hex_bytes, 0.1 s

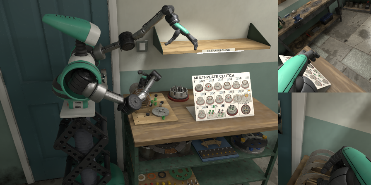R -1 672 1435, -44 89 13, -8 -18 98, 2, tips 16 35 124, 16 60 126, 6 44 74, -10 40 66, -22 39 60. L 227 308 1175, -15 95 -26, -97 -9 25, 96, tips 15 34 109, 21 -127 110, 4 -128 111, -13 -128 107, -30 -123 86. Base. Camera 801, 0 44 90, 100 0 0

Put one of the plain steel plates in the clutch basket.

800800800800800800FCD7F78247FD8027CF801800800800800800800800800800800800800800800800000800800800800800800800800800800800800800800800800800800
